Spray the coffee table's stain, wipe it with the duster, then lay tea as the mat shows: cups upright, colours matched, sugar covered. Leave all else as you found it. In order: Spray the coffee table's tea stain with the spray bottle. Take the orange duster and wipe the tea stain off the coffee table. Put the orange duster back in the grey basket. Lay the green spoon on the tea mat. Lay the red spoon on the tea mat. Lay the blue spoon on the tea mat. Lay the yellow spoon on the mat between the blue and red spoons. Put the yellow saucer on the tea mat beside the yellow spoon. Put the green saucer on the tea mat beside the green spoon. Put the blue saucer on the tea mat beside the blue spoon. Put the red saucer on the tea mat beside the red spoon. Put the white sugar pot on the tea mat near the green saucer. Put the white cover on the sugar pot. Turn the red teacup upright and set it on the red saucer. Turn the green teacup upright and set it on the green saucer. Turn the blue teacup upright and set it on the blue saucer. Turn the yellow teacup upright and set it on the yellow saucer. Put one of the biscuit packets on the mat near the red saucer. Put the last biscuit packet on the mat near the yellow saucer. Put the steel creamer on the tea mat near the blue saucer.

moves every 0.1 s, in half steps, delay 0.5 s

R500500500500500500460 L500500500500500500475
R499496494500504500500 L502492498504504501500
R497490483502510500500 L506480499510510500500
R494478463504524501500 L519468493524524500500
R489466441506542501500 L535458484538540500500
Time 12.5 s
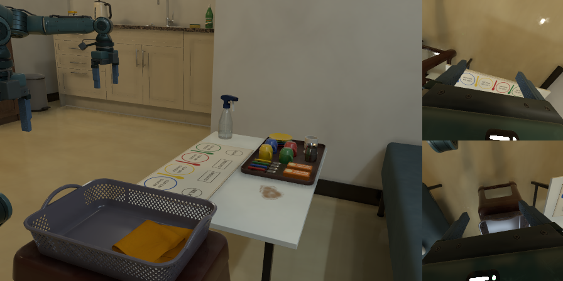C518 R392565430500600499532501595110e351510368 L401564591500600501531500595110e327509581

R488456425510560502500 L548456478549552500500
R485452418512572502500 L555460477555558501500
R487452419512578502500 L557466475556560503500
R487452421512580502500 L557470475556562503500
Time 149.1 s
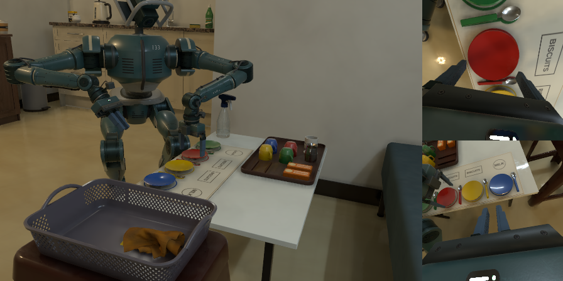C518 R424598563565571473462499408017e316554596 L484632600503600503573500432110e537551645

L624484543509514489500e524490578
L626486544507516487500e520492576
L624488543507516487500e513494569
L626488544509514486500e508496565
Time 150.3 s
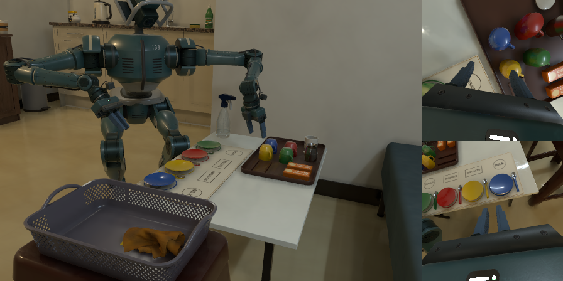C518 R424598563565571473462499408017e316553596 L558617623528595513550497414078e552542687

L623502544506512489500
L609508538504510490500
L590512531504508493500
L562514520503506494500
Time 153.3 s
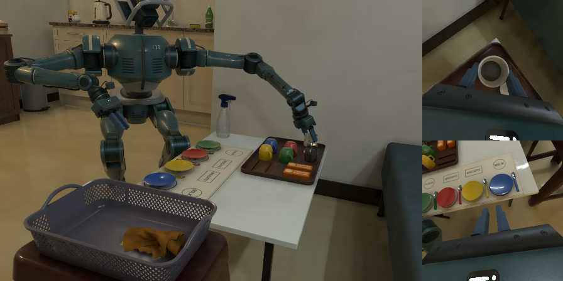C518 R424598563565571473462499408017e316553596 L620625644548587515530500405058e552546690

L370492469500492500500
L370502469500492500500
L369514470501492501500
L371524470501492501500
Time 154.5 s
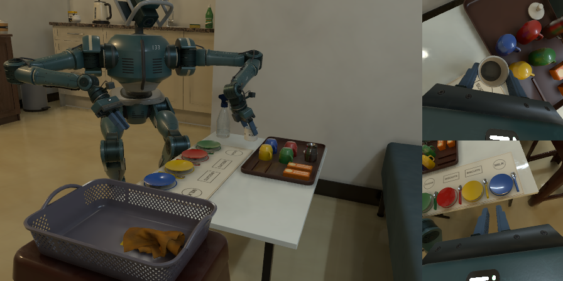C518 R424598563565571473462499408017e316553596 L549616628546586521543500410058e551543679

L500514500500500500516
L501506501
hold
hold
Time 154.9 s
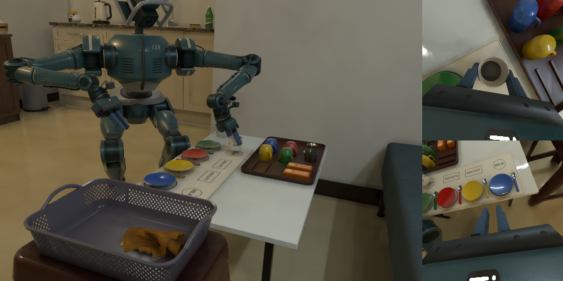C518 R424598563565571473462499408017e316553596 L532627624545586523545500411058e548547665

hold
hold
L496488499
L492472494
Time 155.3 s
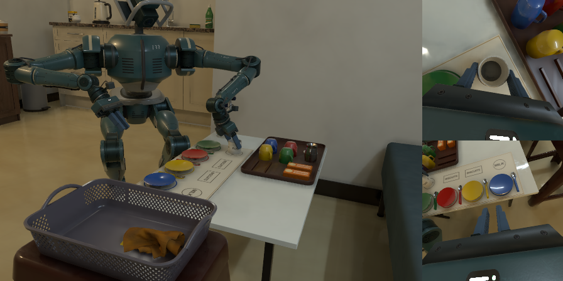C518 R424598563565571473462499408017e316553596 L531631624545586522545500411067e548549664

L489448491
L499434490500504500500e504468507
L542442494500512500500
L592464502500520500460
L619484509501524501500
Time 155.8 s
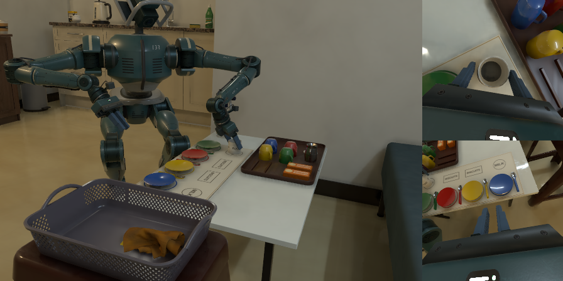C518 R424598563565571473462499408017e316553596 L531631624545586522545500411074e548548664

L622492509500528500500
L623496507500532500500
L623498507500536500500
L624500506499536499500
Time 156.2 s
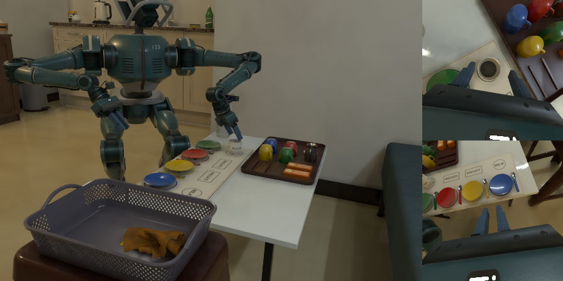C518 R424597563565571473462499408017e316553596 L531620622546587521543499410074e549543668

L624502506499536499500
L623504507499536499500
L622508509500536500500
L620512507500534500500
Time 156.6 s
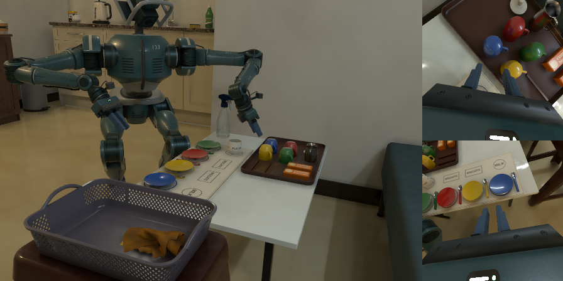C518 R424598563565571473462499408017e316553596 L558616623548587512523500403041e552542685

L619516506499530499500
L602520503497524500500e504500479
L581522502497518500500e506498469
L555520499499512499500
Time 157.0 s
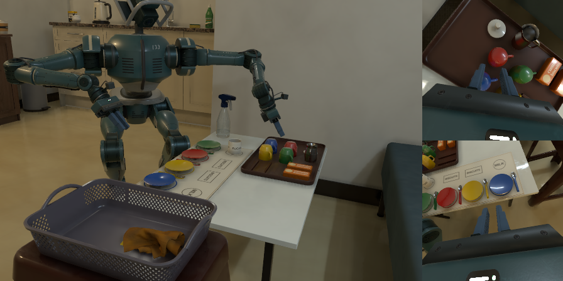C518 R424598563565571473462499408017e316553596 L585616625550587499497500400034e552543696

L530518499500508497500
L511512497
hold
hold
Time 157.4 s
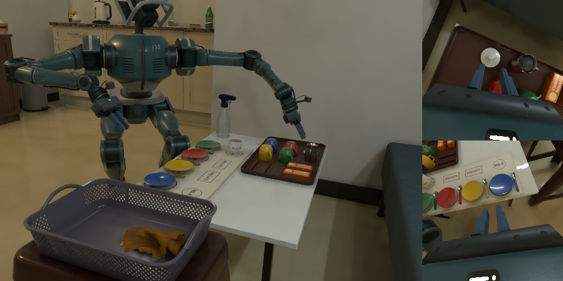C518 R424597563565571473462499408017e316553596 L609620627548587488476500403034e552544696

hold
hold
hold
hold
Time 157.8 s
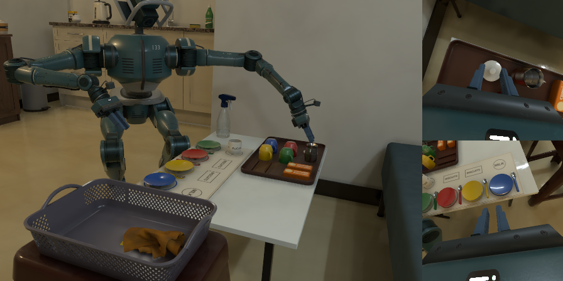C518 R424597563565571473462499408017e316553596 L617623627548586485470500405034e552544691

L499502499
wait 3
L499510499501500501500
L500520497
L503530497
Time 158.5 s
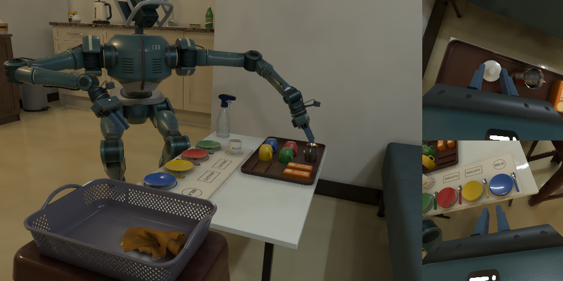C518 R424598563565571473462499408017e316553596 L617624626548586485470500405034e552544691

L506534497
L506528497
L504516499500500500476
L503508500
hold
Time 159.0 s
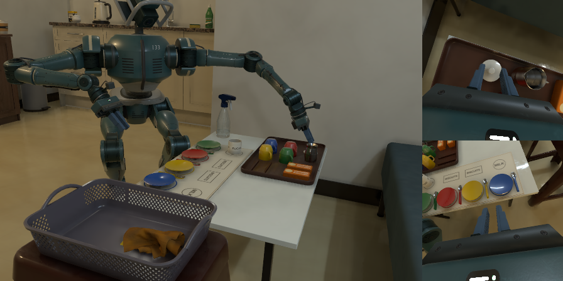C518 R424598563565571473462499408017e316553596 L617627626547587485470500405034e552545690

hold
L500500500
hold
hold
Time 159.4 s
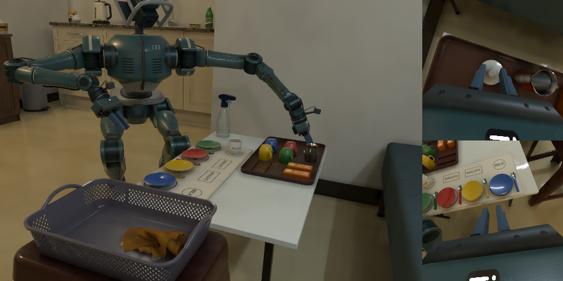C518 R424598563565571473462499408017e316553596 L618632625547587485470500405026e552547686

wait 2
L500488500
L500470500
L497440500
L486418500499498501500
L456410504499494501500
L422420507500492500500
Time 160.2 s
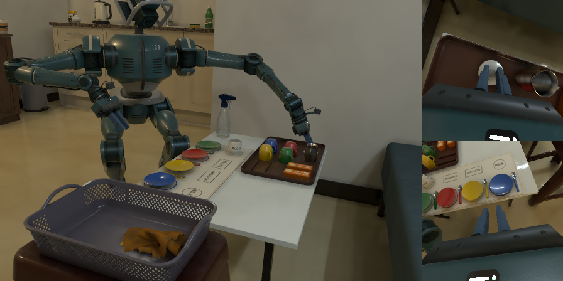C518 R424598563565571473462499408017e316553596 L618632625547587485470500405016e552547685

L395442508500492500500
L384464511501490501500
L376482511501490501500
L371492510501490501500
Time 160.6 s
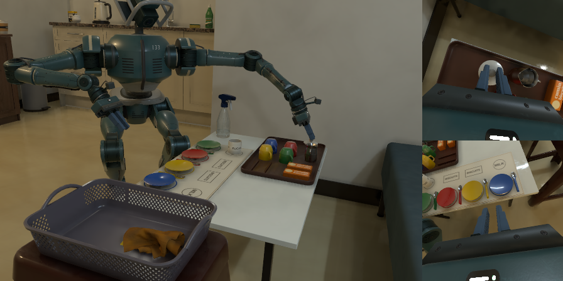C518 R424598563565571473462499408017e316553596 L616618626547587485471500404016e552544691

L371504513501488501500
L371508513501488501500
L370512511501488501500
L370516511501488501500
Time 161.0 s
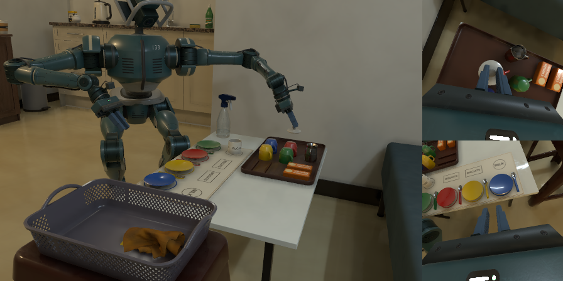C518 R424598563565571473462499408017e316553596 L594607628548587488477500403016e550543705

L373520511501490501500
Re500502500 L374522510501490501500e510490434
L388520510501492501500
L405516510501494501500
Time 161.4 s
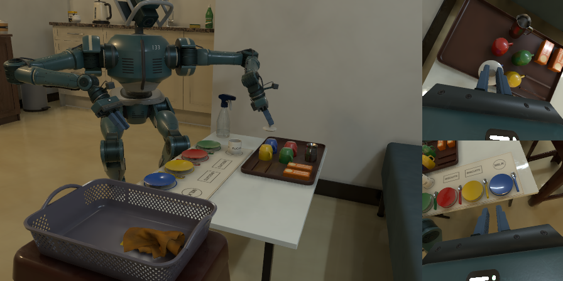C518 R424598563565571473462499408017e316553596 L567607630549587492485500401016e550543708

L429518508503496503500
L456512504
L482506501
L494502500
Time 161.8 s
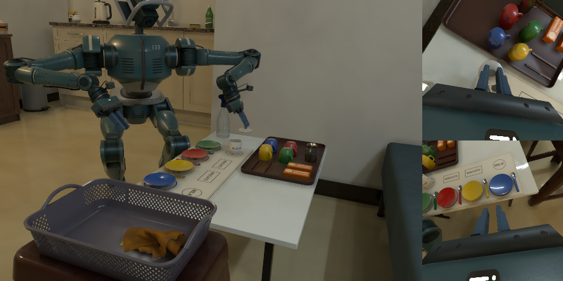C518 R424597563565571473462499408017e316553596 L544610632550587495492499400016e551543699

L499500499
hold
hold
hold
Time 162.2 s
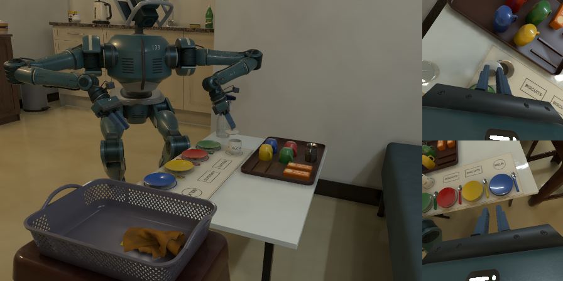C518 R424598563565571473462499408017e316554596 L529612634549587497495500400016e552542687

L503500492
L506500483500498500500
L510500470
L514502463
L516506459
L514510466499500499500
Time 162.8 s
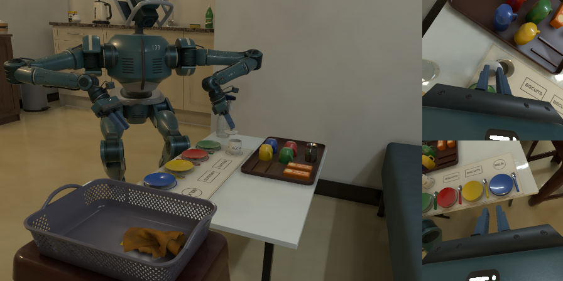C518 R424598563565571473462499408017e316554596 L528613634549587497495500400016e552542686

L509516477
L504522490
L501522496e500500486
L501516499
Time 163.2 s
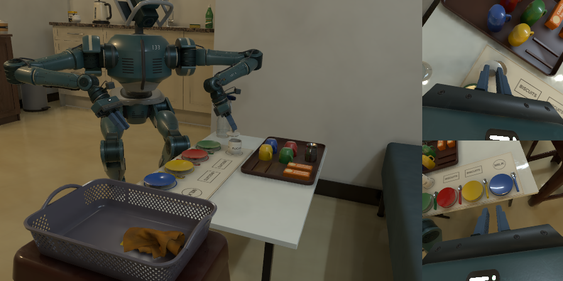C518 R424598563565571473462499408017e316554596 L531613627549587498496500400016e552542682

L500510500
L499508501
hold
hold
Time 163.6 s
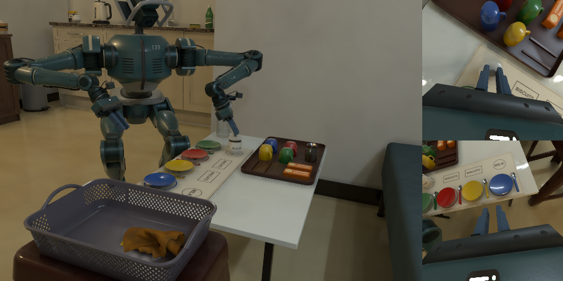C518 R424598563565571473462499408017e316554596 L532616623550587498496500400016e551543678

L500500500
hold
hold
L500502500
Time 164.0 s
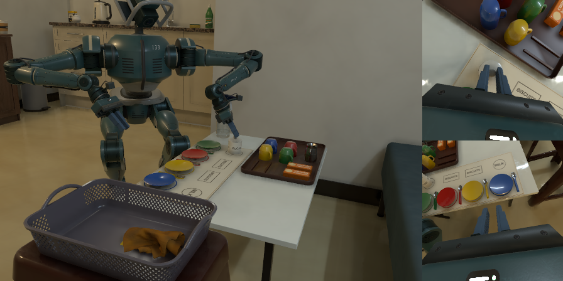C518 R424598563565571473462499408017e316554596 L532619623550587498496500400016e551543677

L501504499501500501511
L501504499
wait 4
L496486501
L497472500500502500500
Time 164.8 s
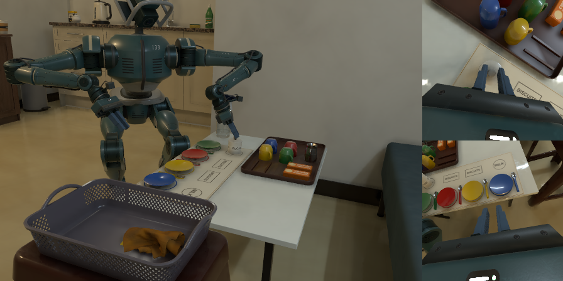C518 R424598563565571473462499408017e316554596 L532620623549587498495500400027e551543676

L521464499501508501500
L554466500503516506500
L589482502503524511500
L612500499503532514540
L624510497504540516540
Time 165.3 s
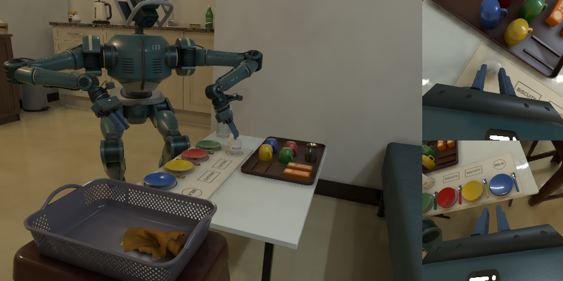C518 R424598563565571473462499408017e316554596 L532618623549587498495500400027e551543677

L626514499506544517540
L626518499504544516540
L620520499504540513532
L607518500503534511500
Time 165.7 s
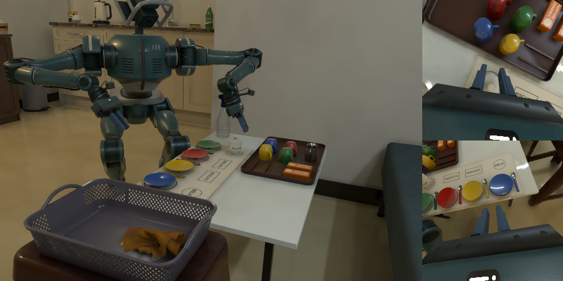C518 R424598563565571473462499408017e316554596 L545613623544590494482502402027e552541689

L591514500503526508500
L565510500503518506500
L540508497
L518504499500504500500
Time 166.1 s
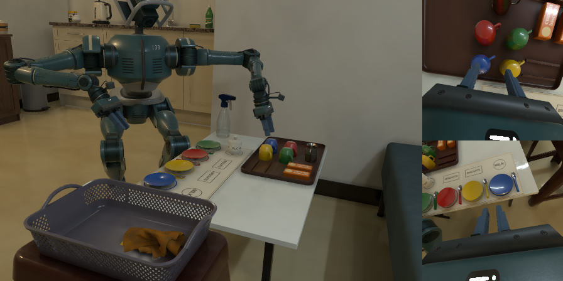C518 R424598563565571473462499408017e316554596 L572616622529595486453502412059e551543702

hold
hold
hold
hold
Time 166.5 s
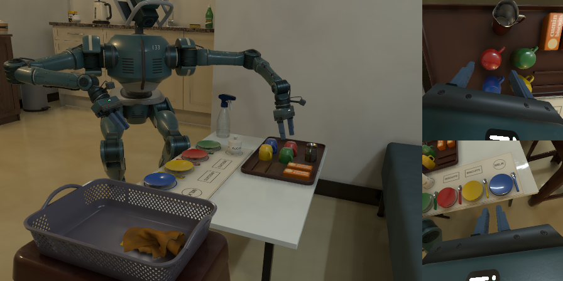C518 R424598563565571473462499408017e316554596 L589619622521597484439500420078e551543699

L503510500
Re500502500 L504522499e501496484
L507538499501500501500
L508546494
L506550497
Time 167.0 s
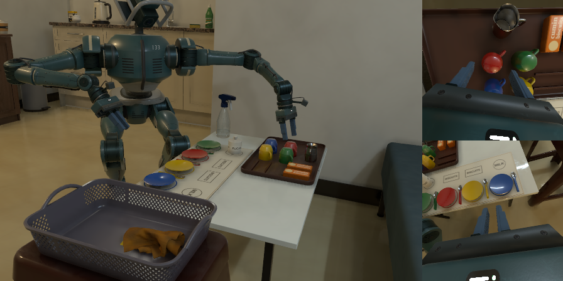C518 R424598563565571473462499408017e316554596 L590619622521596484439500421078e552543698

L506540497500500500473
L504526499
L501518499
L500508500
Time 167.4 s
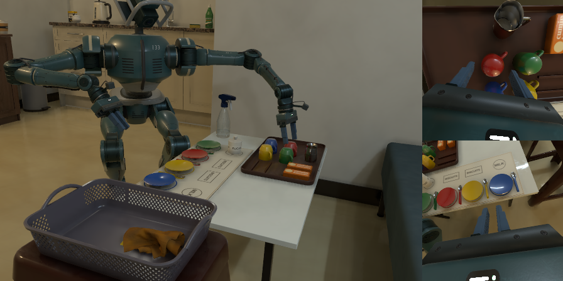C518 R424598563565571473462499408017e316554596 L591625622520597484439500421078e552543695

hold
hold
L501504501500500500492
hold
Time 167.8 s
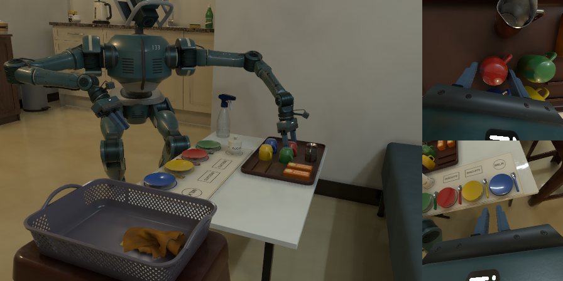C518 R424598563565571473462499408017e316554596 L592633621520597485439500421061e552544690

hold
R510494499506502497540 L500492500
R523484497514502492540 L500474500
R540472494525504483540 L492442494500498508500
R550464493537506475540 L482418487499496518500
R554464494544508470540 L462406470499494530500
R551464494547508470540 L442408453499492535500
R551466494547508470500 L421420435499490541500e500480452
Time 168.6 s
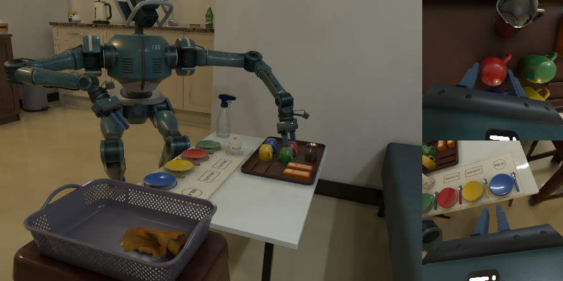C518 R424598563565571473462500408017e317554596 L592633621520597484438500421057e552545690

R550466496545508469500 L410436426499490544500e497478443
R550468496545508469500 L403450422499490547500
R548468494547508468500 L395458423499490549500
R551468494547508470500 L391464425500490551500
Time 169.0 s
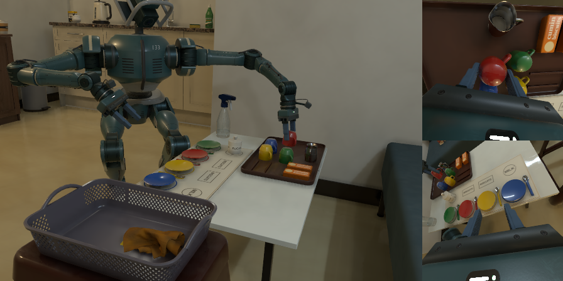C518 R433591562574566485460525412050e322555592 L590620619512598484441495420057e552542692

R552468493547508470500 L390466426499488552500
R558470493544508470500 L386470428497488554500e489510446
R557478494540506472500 L384470435497488554500e490512459
R547488499530504479500 L384468438499488552500
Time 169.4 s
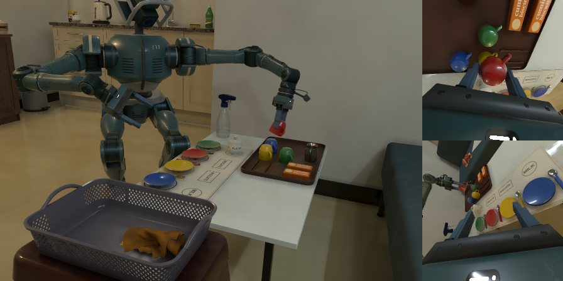C518 R444584561587550500465561429085e328561589 L573604606483597483451477416057e551538681

R531498500518504487500e521518501 L381468440499488555500e492542475
R516500501508502494500e511506500 L377468445497488554500e492558483
L380468450499488552500e489570489
L383466453500488548500e486570489
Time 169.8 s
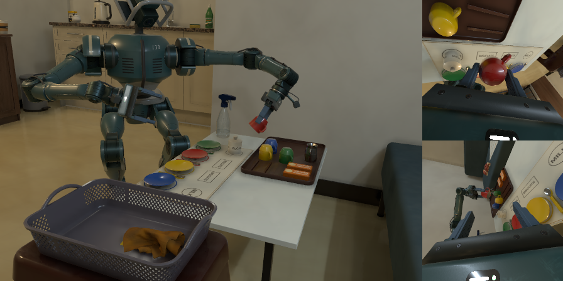C518 R456577559596525509481590460086e337570588 L546596588446582480473460412057e549540669

L380466456499488547500e482576490
R500500500 L381466460497490542500e475580489
L384466466499490538500e466584486
L398472472499492533500e465574484
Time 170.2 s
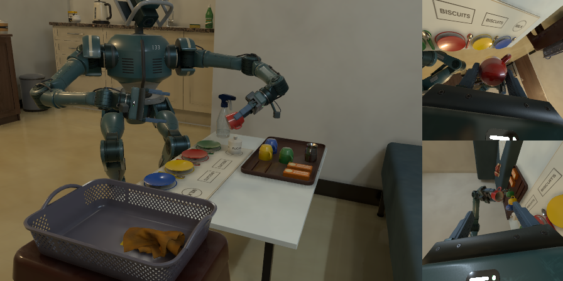C518 R464575559599513510490596475086e343575588 L521590576421555473498454411057e547548663

L415476477499494527500e465562484
L439484484500496517500e470546487
L462488490500498508500
L482494496
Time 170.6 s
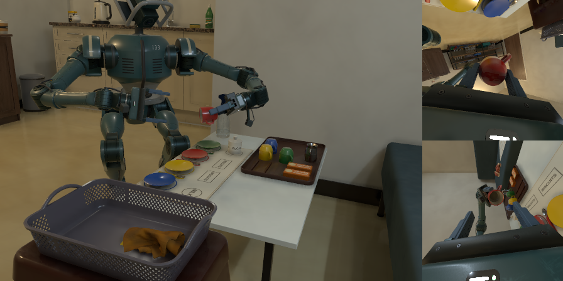C518 R464575559599513510490596475086e344575588 L495582566410526466521456412057e543564660

L493498499499500501500
hold
hold
hold
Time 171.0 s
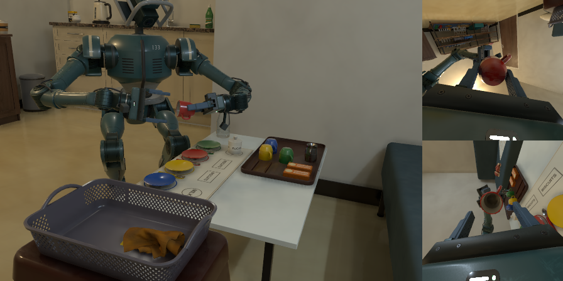C518 R464576559599513510490596475086e344575588 L478578562408509462532461414057e536577657

R508498500
R520498503
R534498506
R542500509
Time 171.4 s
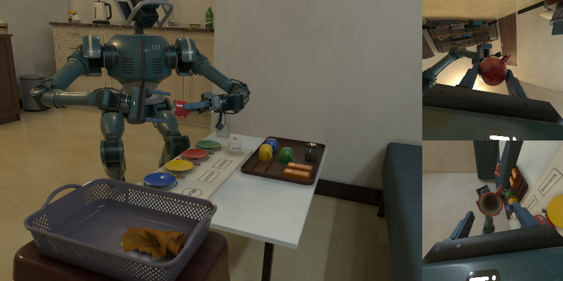C518 R464575559599513510490596475086e344575588 L474576561408506461534461414057e535578657

R541502507500502500500
R534504506500502500465
R524504504
R514502503
R507500501
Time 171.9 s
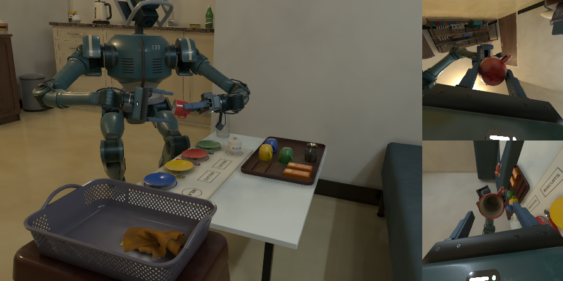C518 R468575559599513510490596475086e347575587 L474577561408507461534461414057e535578657

hold
L500502500
hold
hold
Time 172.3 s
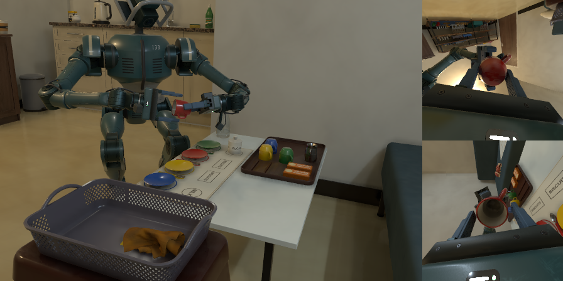C518 R475576561599513509490596475073e353574586 L474577561408507461534461414057e535578657

hold
hold
hold
hold
hold
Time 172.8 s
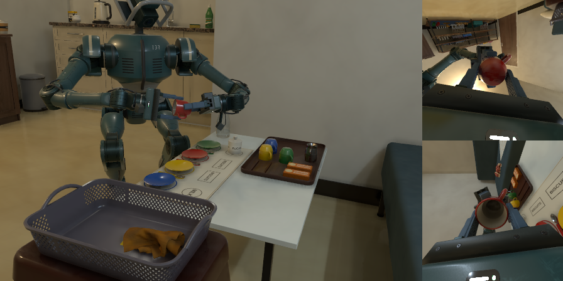C518 R476576561599513509490596475059e353574586 L475576561408506461534461414057e535578657

L500500500500500500521
hold
hold
R500500500
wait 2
L500500500
hold
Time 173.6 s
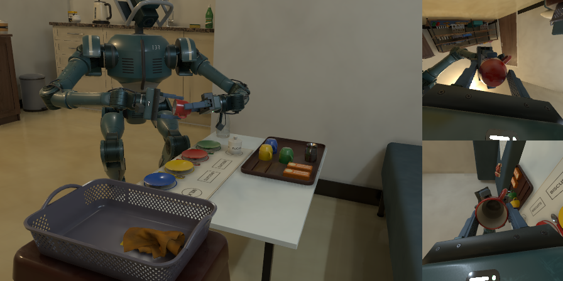C518 R476576561599513509490596475059e353574586 L475577561408506461534462414067e535578657

hold
R484498496 L513500504
R475498497499498501500 L528502511
R479512518489490511500 L554502520500500494500
R494530548479482521500 L575504530501502487500
R507544564469476528500 L598512538503506472500e535456530
R518552566465472532500 L606526544503508458500e537446526
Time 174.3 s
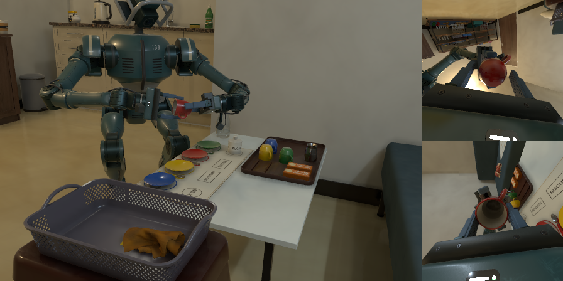C518 R476576561599513509490596475059e353574586 L475577561408506461534461414078e535578657

R524552564465470535500 L610532545503510449500e531446523
R521550558465472535500 L606538544504512448500e521454518
R518548552463472534500 L599538540504512448500e517458511
R517548551463470534500 L596540540503510446500
